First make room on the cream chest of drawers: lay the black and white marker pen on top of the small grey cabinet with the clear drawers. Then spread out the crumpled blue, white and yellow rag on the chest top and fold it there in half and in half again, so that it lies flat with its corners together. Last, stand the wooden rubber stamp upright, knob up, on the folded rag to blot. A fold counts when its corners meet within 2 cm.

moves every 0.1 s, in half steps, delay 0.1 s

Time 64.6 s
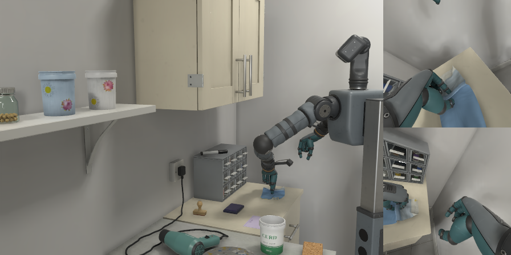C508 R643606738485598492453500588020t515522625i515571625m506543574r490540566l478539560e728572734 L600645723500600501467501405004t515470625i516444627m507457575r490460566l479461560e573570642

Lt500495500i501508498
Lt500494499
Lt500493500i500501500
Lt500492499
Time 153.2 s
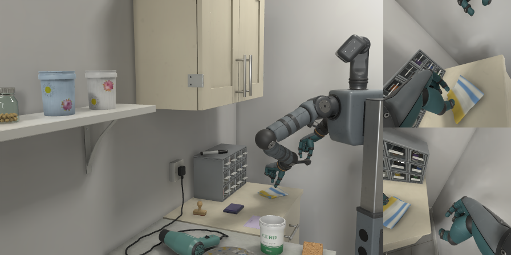C508 R643606738484598492454500589020t515523624i515571626m506543575r490540566l479539560e728566737 L598631711486596526518528406012t515472625i515435625m506456574r490460566l478461559e572562628

L474500524476524501500
L475502526477526502500
L475508523483528502500
L476512520488532503500
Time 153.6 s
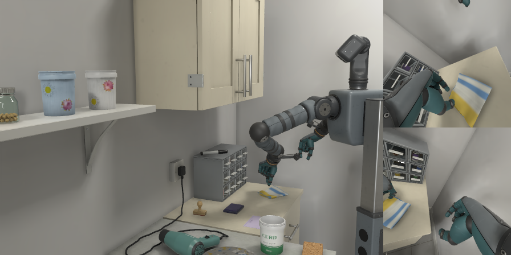C508 R643606738484598492454500589020t515523624i515571626m506543575r490540566l479539560e728566737 L592631717488599511499511401012t515472625i515435625m506456574r490460566l478461559e567556635

L479516517491534504500
L479516517495534504500
L481516516497534504500
L483516515497532504500
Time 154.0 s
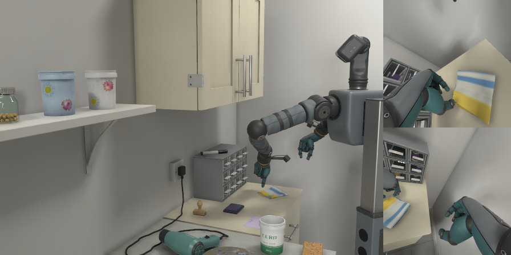C508 R643606738484598492454500589020t515523624i515571626m506543575r490540566l479539560e728566737 L587635721488599508474505404012t515472625i515435625m506456574r490460566l478461559e566555639

L486512513497524504500
L493508508499516503500
L499504503499510503500
hold
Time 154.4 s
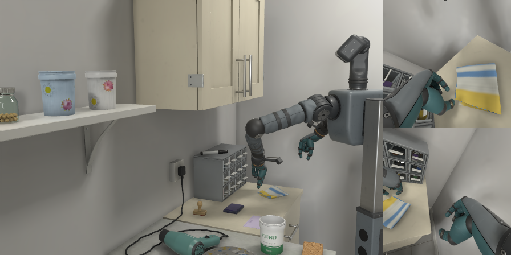C508 R643606738484598492454500589020t515523624i515571626m506543575r490540566l479539560e728566737 L584638724487599509459503409012t515472625i515435625m506456574r490460566l478461559e565554644

hold
hold
hold
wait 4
L506508495502506499500
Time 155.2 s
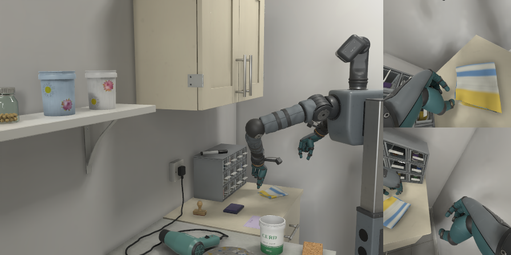C508 R643606738484598492454500589020t515523624i515571626m506543575r490540566l479539560e728566737 L584638724487599509458502409012t515472625i515435625m506456574r490460566l478461559e565554645

L506516495502512499500
L506520499504516498500
L506524499504518498500
L504526498503512501500
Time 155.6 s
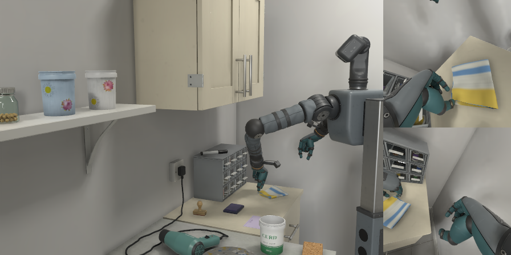C508 R643606738484598492454500589020t515523624i515571626m506543575r490540566l479539560e728566737 L585641723489599511450504414012t515472625i515435625m506456574r490460566l478461559e565555646

L502524499
L504514498
hold
hold
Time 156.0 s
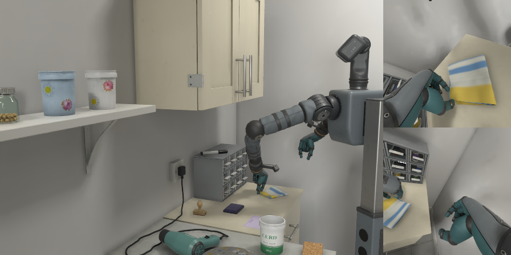C508 R644605738484598492454500589020t515523624i515571626m506543575r490540566l479539560e728566737 L585645724489599513447505416012t515472625i515435625m506456574r490460566l478461559e565556648

hold
L502506495t500497500i500503500
L500506491t500495500i500505500
L500506491i500505500
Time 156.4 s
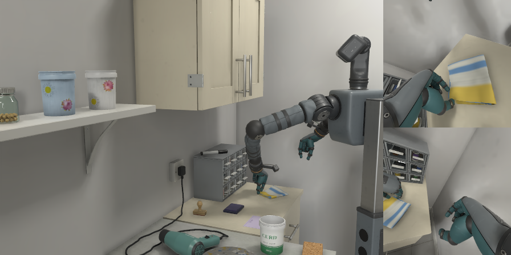C508 R643606738484598492454500589020t515523624i515571626m506543575r490540566l479539560e728566737 L584645723489599512447505415009t515470624i515436626m506456574r490460566l478461559e565556648

L502506490t500496500i501506500
L503506492t499496500
L504506494t500495499i501507498
Lt502484494i503518493m500500497r500500498l500500498
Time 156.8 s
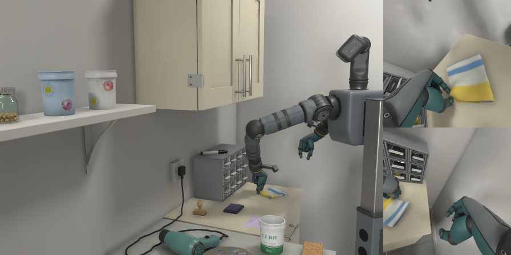C508 R643606738484598492454500589020t515523624i515571626m506543575r490540566l479539560e728566737 L584645722489599513447505416001t515465624i516442626m506456574r490460566l478461559e565556648

Lt502476490i504524489r500500497l501500497
L505504497t502481493i503517493m500500497
Lt502483494i503515494m500500497r500500497l501499498
Lt502485495i502514494m500500497r500500497l500500498
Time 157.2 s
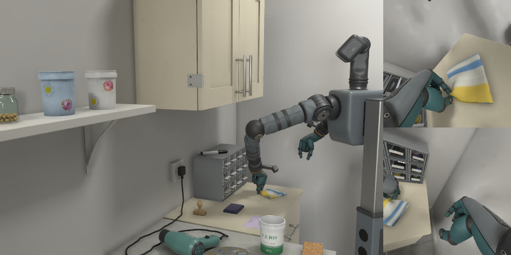C508 R643606738484598492454500589020t515523624i515571626m506543575r490540566l479539560e728566737 L583645722489599513447505415000t515462623i518446624m506456571r490460563l479461556e565556647

Lt501488496i500512495m500500497l500500498
Lt500491497i497509497m500500497r500500497l500500498
Lt501493498i499507498m500500497l500499498
Lt502495499i500505498m500500497r500499497l500499498
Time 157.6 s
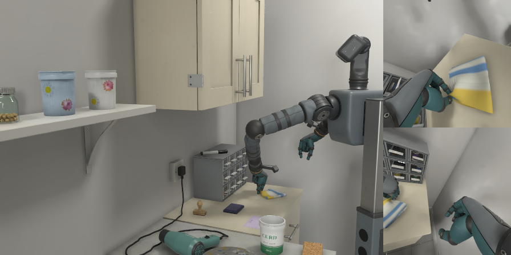C508 R643606738484598492454500589020t515523624i515571626m506543575r490540566l479539560e728566737 L584645722489599513447505416000t513462623i517447625m506456567r491460560l479460554e565556647

Lt503496499i501503499m500500497l500499498
Lt502497499i500502499m500500499r499498499l500499499
Lt502498500i500502500m500500501r499499501l500500501
Lt502499500i500501500m500500503r500500503l500501502
Lm500500504l501501503
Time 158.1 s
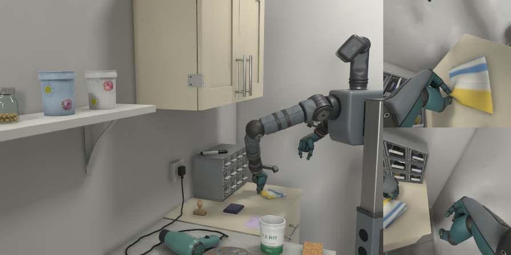C508 R643606738484598492454500589020t515523624i515571626m506543575r490540566l479539560e728566737 L584645722489599513447505416000t513462623i516446625m507456565r490458558l478459552e565556647

Lr500500503l501501503
L504502498t502500500i500499500m500500503r500500503
L504496498m500500503l500501502
L503490496r500501502l500501502
